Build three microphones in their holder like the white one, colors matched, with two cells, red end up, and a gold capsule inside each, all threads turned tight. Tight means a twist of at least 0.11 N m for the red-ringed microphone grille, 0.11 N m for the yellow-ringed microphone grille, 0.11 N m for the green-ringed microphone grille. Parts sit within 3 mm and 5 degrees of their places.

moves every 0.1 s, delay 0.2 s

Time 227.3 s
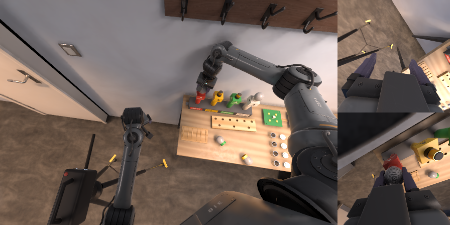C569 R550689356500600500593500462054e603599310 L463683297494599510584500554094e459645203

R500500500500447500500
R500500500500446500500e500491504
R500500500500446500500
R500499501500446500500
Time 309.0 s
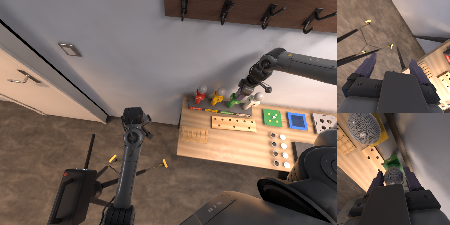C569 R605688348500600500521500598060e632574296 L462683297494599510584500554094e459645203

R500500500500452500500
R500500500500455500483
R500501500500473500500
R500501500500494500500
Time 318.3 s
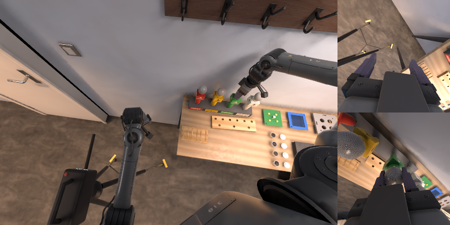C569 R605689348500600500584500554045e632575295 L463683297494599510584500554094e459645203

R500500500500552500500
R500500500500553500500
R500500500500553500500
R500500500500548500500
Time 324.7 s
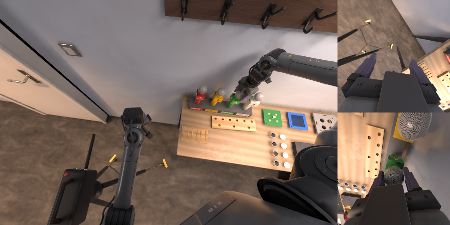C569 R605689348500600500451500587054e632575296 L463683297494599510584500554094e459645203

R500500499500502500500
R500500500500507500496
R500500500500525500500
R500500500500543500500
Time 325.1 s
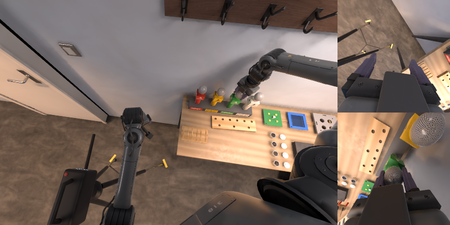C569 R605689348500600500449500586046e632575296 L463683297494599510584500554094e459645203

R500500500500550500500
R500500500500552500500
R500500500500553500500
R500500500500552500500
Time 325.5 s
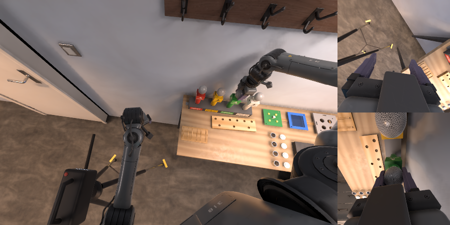C569 R605689348500600500519500598046e632575295 L463683297494599510584500554094e459645203

R500500500500552500500
R500500500500553500500
R500500500500552500500
R500500500500552500500
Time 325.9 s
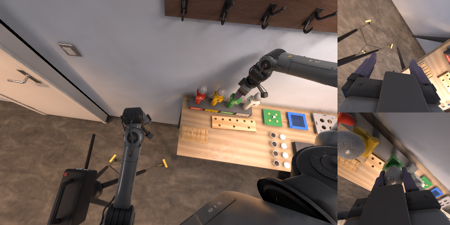C569 R605689348500600500584500554046e632576295 L463683297494599510584500554094e459645203

R500500500500552500500
R500500500500552500500
R500500500500553500500
R500500500500549500500
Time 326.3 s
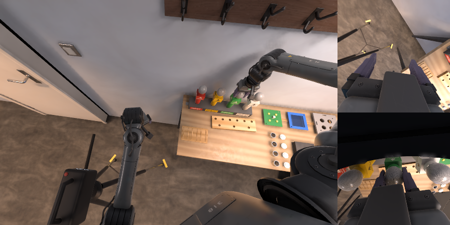C569 R605689348500600500597500477046e632576295 L463683297494599510584500554094e459645203

R500500500500530500500
R500500500500510500500
hold
hold
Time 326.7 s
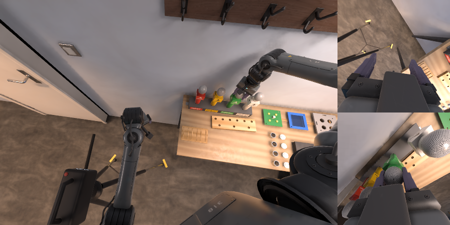C569 R605689348500600500576500435046e632577295 L463683297494599510584500554094e459645203

R500500500500498500510
R500500500500497500508
R500500501500497500500
R500500501500493500500
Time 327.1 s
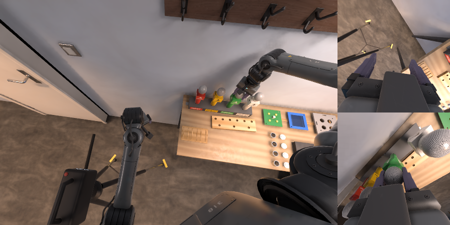C569 R605689348500600500577500437053e632577295 L463683297494599510584500554094e459645203

R500500500500476500500
R500500499500457500500
R500500500500449500500
R500499500500448500500e499497503
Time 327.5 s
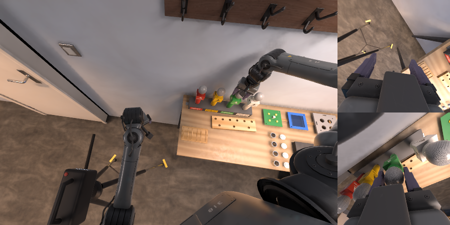C569 R605689348500600500595500469054e632577295 L463683297494599510584500554094e459645203

R500500500500448500500
R500500501500448500500
R501500499499448500500
R500500500500448500500
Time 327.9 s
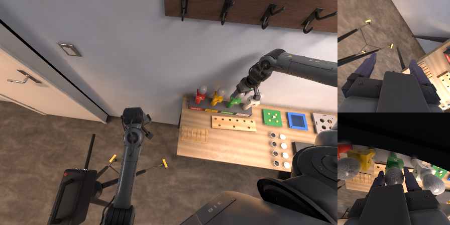C569 R605689348500600500588500547054e632576295 L463683297494599510584500554094e459645203

R500500500500448500500
R500500499500447500500
R500500500500447500500
R500500500500448500500
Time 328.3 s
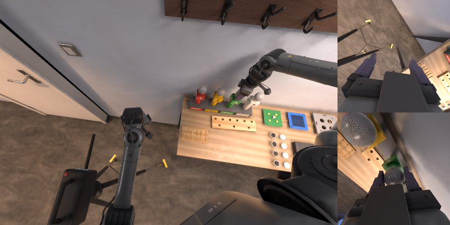C569 R605689348500600500527500596054e632576295 L462683297494599510584500554094e459645203

R500500500500448500500
R500500500500452500490
R500500500500472500500
hold
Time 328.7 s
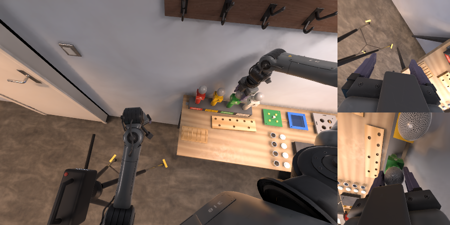C569 R605689348500600500451500587054e632576296 L463683297494599510584500554094e459645203

R500500500500501500500
R500500500500507500500
R500500500500525500497
R500500500500543500500
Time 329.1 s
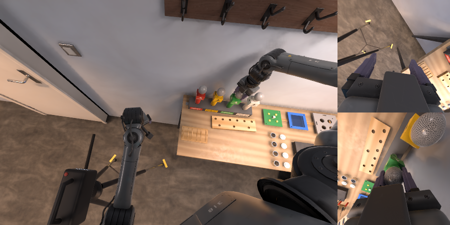C569 R605689348500600500449500586046e632576296 L463683297494599510584500554094e459645203

R500500500500551500500
R500500500500552499500
R500500500500552499500
R500500500500553500500
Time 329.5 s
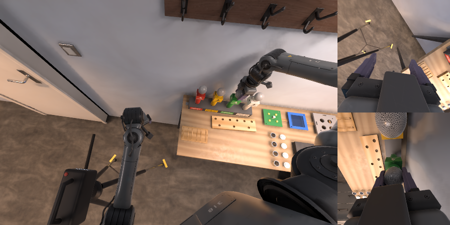C569 R605689348500600500519500598046e632576295 L463683297494599510584500554094e459645203

R500500500500553500500
R500500500500552500500e500496501
R500500500500552500500
R500500501500552500500
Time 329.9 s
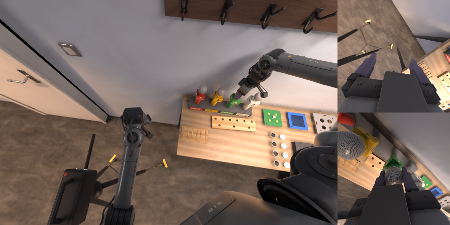C569 R605689348500600500584500554046e632576296 L463683297494599510584500554094e459645203

R501500500500553500500
R500500500500553500500
R500500500500552500500
R500500500500548500508
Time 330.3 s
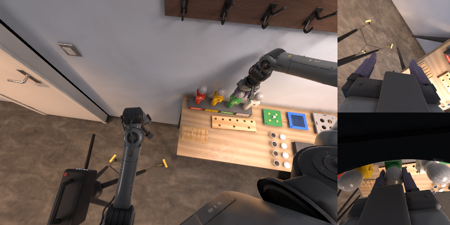C569 R605689348500600500597500476046e632576296 L463683297494599510584500554094e459645203

R500500500500529500500
R500500500500508500500
R500500500500498500500
R500500500500493500500
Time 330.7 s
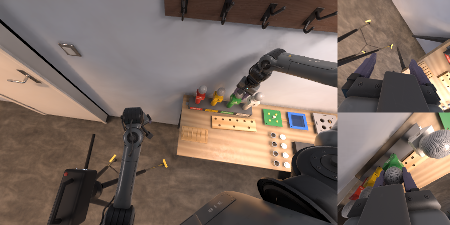C569 R605689348500600500577500436053e632576295 L463683297494599510584500554094e459645203

R500500500500475500500
R500500500500457500500
R500500500500449500500
R500500500500448500500
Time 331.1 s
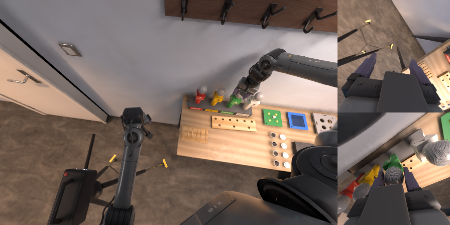C569 R605689348500600500595500469054e632576295 L463683297494599510584500554094e459645203

R500500500500448500500
R500500500500448500500
R500500500500448500500
R500500500500447500500
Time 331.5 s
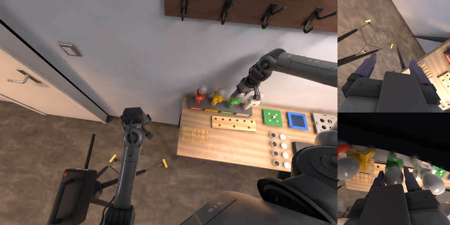C569 R605689348500600500588500547054e632576295 L463683297494599510584500554094e459645203

R500500500500447500500
R500500500500448500500
R500500500500448500500
R500500500500448500500
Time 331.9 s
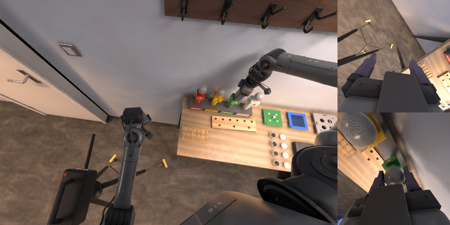C569 R605689348500600500527500596054e632576296 L463683297494599510584500554094e459645203

R500500500500448500500
R500500500500452500490
R500500500500471500500
R500500500500492500500
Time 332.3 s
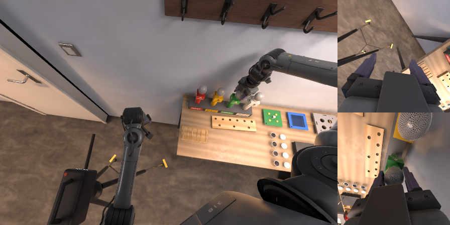C569 R605689348500600500452500588054e632576296 L463683297494599510584500554094e459645203

R500500500500502500500
R500500500500507500500
R500500500500522500500
R500500500500539500500e499498502
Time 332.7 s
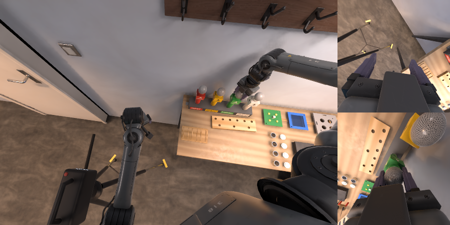C569 R605689348500600500449500586046e632576296 L463683297494599510584500554094e459645203

R500500500500546500496
R500500500500547500500
R500500500500547500500
R500500500500547500500
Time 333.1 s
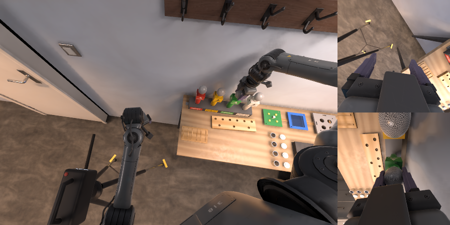C569 R605690348500600500512500599046e632576296 L463683297494599510584500554094e459645203

R500500500500547500500
R500500500500547500500
R500500500500547500500
R500500500500547500500
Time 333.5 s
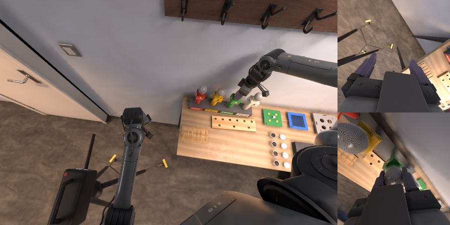C569 R605690348500600500575500566046e632576296 L463683297494599510584500554094e459645203

R500500500500547500500
R500500500500548500500
R500500500500548500500
R500500500500545500500
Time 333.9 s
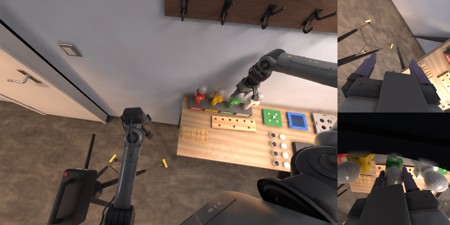C569 R605690348500600500600500500046e632576295 L463683297494599510584500554094e459645203

R500500501500528500500
R500500500500510500500
R500500500
R500500500500501500500
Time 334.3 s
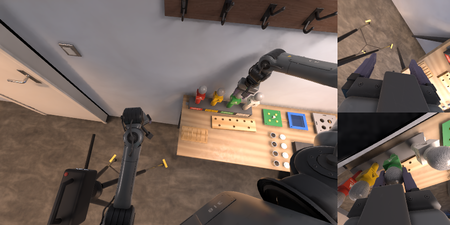C569 R605690348500600500591500460046e632577295 L463683297494599510584500554094e459645203

R500500500500501500510
R500500500500499500508
R500500500500498500500
R500500500500497500500
R500500500500494500500
R500500500500481500500
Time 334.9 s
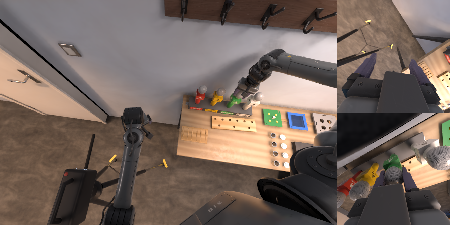C569 R605690348500600500592500461046e632577295 L463683297494599510584500554094e459645203

R500500500500467500500
R500500500500461500500
R500500500500464500490
R500500500500479500500
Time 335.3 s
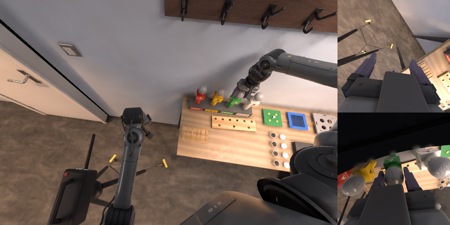C569 R605690348500600500600500496054e632577295 L463683297494599510584500554094e459645203

R500500500500495500496
R500500500500502500500
R500500500500506500500
R500500500500524500500
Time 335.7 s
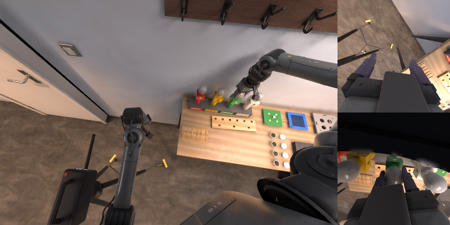C569 R605690348500600500598500521046e632577295 L463683297494599510584500554094e459645203

R500500500500539500500
R500500500500529500500e499498502
hold
hold
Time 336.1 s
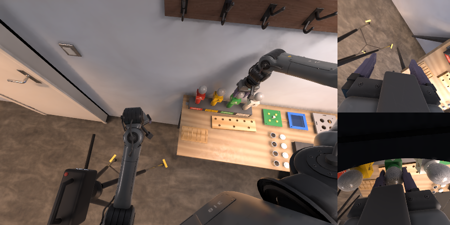C569 R605690348500600500599500484047e632576295 L463683297494599510584500554094e459645203

hold
R500500500500501500520
hold
hold
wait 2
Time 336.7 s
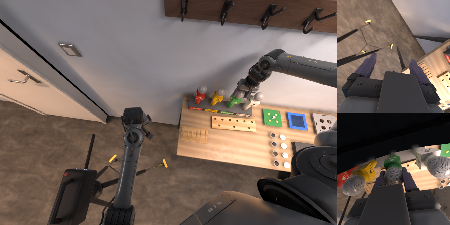C569 R605690348500600500598500481047e632576296 L463684297494599510584500554094e459645203

hold
R500493500
R500481500
R500472496500499500528
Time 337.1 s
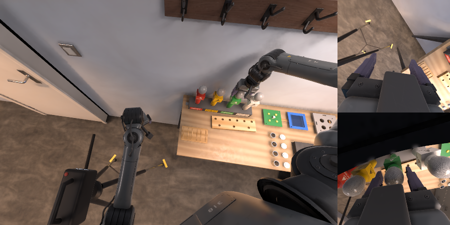C569 R605689348500600500598500480066e632576295 L463684297494599510584500554094e459645203

R498469487500497500500
R496476475500495500500
R495489460500491500500
R493498451500489500500
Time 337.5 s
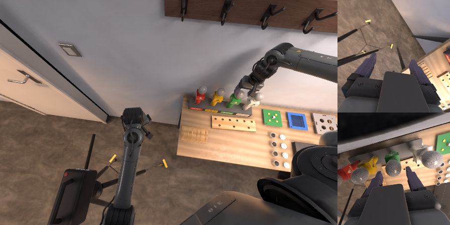C569 R604677344500600501599500483066e638568290 L463684297494599510584500554094e459645203

R492501448499489500500
R493500449499488501500e509485482
R493500450500488501500e508486482
R493500455500490500500e506486486
